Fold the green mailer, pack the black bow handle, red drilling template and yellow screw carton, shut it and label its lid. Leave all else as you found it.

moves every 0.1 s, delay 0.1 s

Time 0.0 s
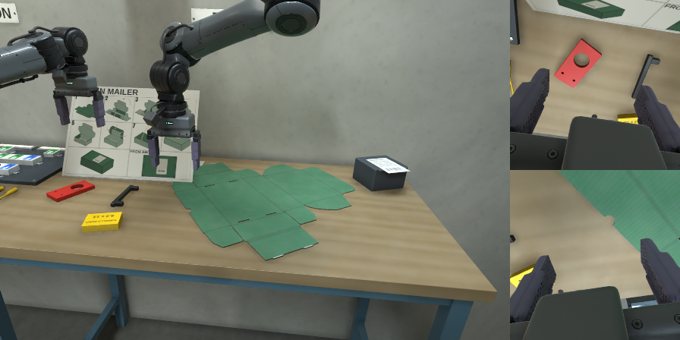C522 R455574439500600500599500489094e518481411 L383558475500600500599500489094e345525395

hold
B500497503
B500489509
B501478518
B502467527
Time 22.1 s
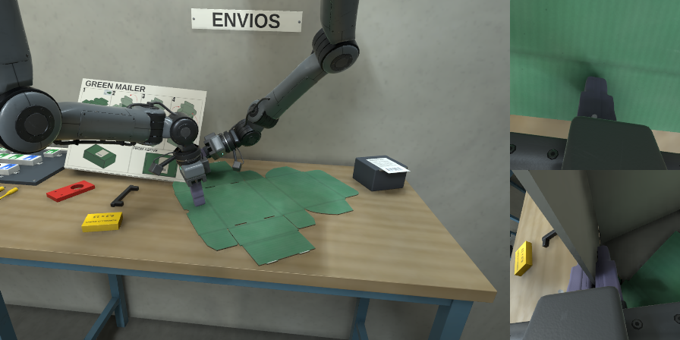C522 R452590486411542481505550586008e553502463 L468603445516598508539501408000e412527370

R527499508501497499500
R522499505
R514500503
hold
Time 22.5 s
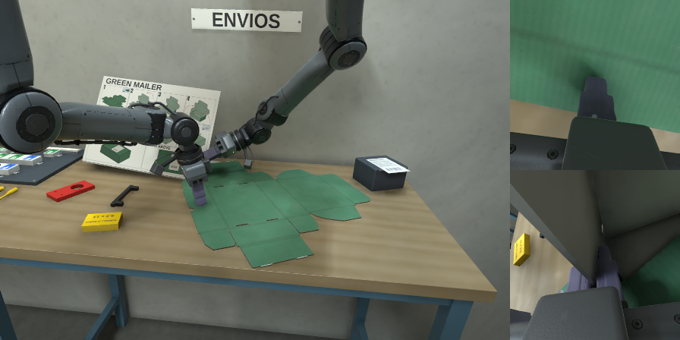C522 R460590488412543481506550587009e557500463 L469603445517598509539501408000e412527370

hold
R505500500500496501500
R504499500
hold
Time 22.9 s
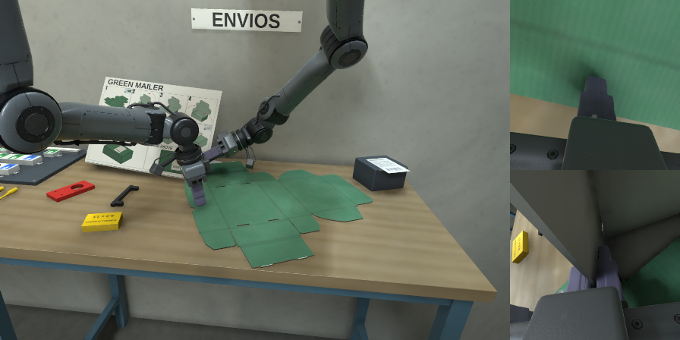C522 R461590489412544480506550587009e557499463 L468603445517598508539501408000e412527369

hold
hold
hold
hold
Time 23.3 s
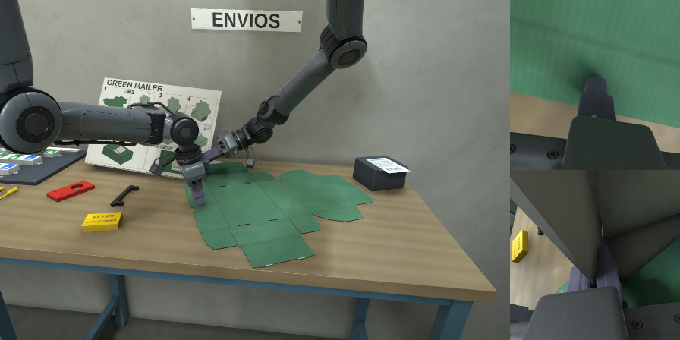C522 R461590489413544480505550587009e557499463 L468603444517598508539501408000e413527369

hold
hold
hold
hold
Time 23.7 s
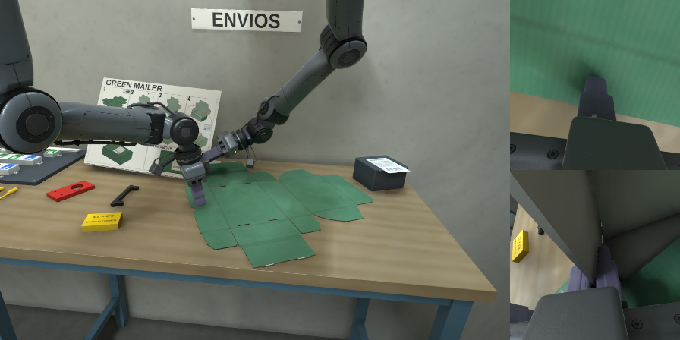C522 R461590489413544480505550587009e557499463 L468604444517598508539501408000e413527369

hold
hold
hold
hold
hold
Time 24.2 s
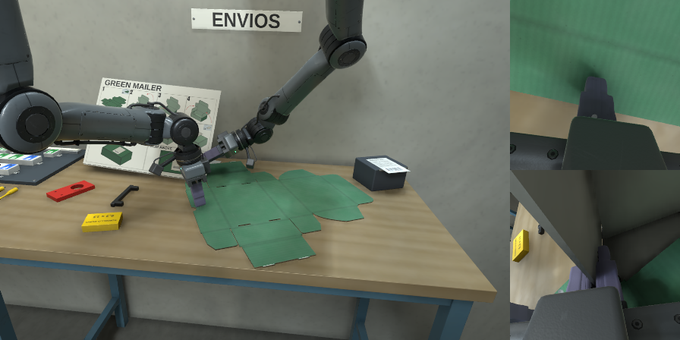C522 R461590489413544480505550587008e557499464 L468604444517598508539501408000e413527369

hold
hold
hold
hold
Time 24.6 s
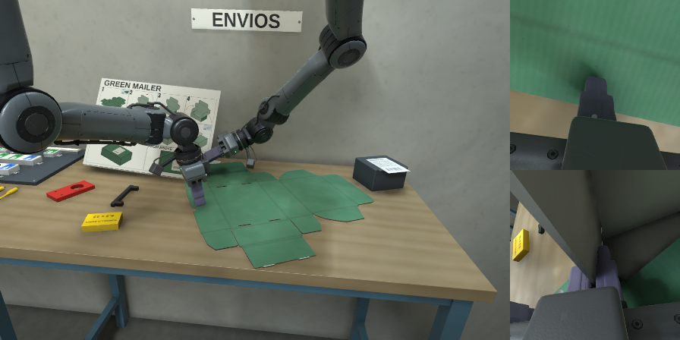C522 R461590489413544479505550587008e557499464 L468604444517598508539501408000e413527369

hold
hold
hold
hold
hold
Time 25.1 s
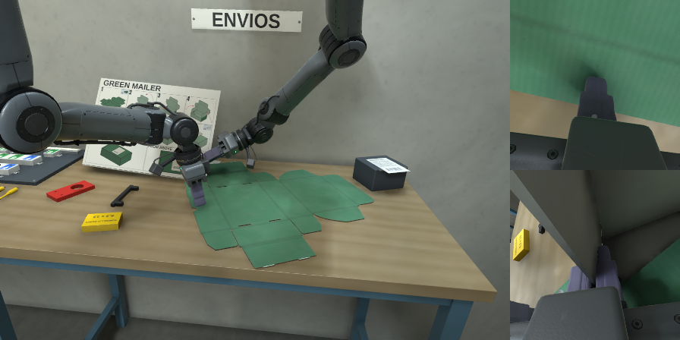C522 R461590489413544479504550587008e557499464 L468604444517598508539501408000e412527369

hold
hold
hold
hold
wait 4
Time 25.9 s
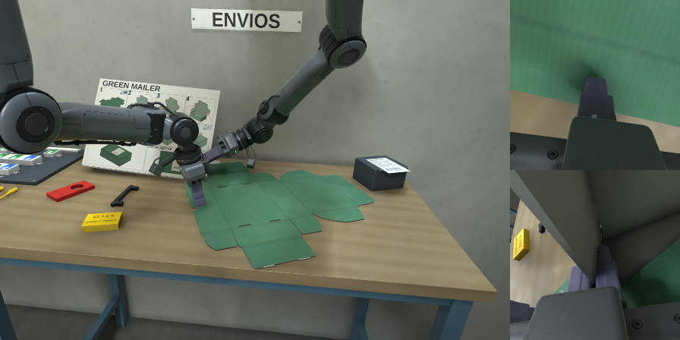C522 R461590489413544479504550586008e557499464 L468604444517598508539501408000e412527369

hold
hold
hold
hold
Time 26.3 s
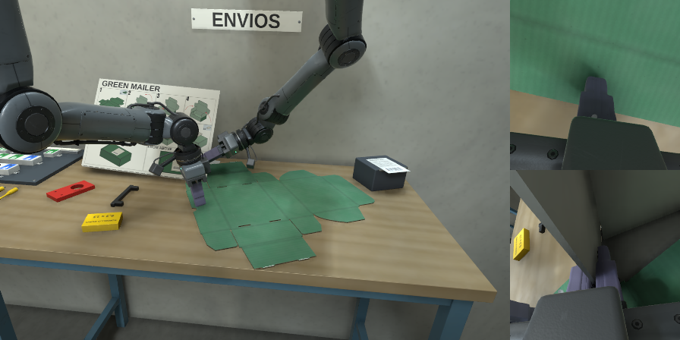C522 R461590489413544479504550586008e557499464 L468604444516598508539501408000e412527369

hold
hold
hold
hold
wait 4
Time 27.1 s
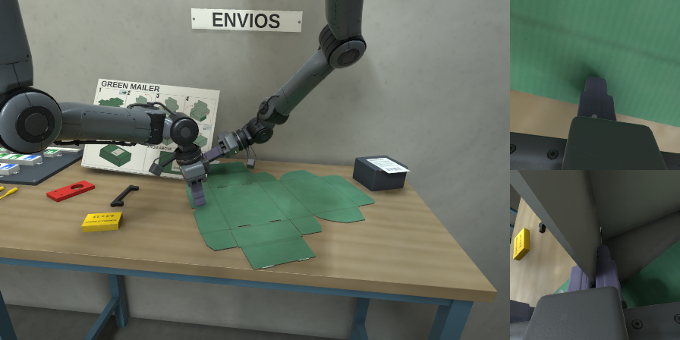C522 R461590489413544479504550586008e556499464 L468604444516598508539501408000e412527369

hold
hold
hold
hold
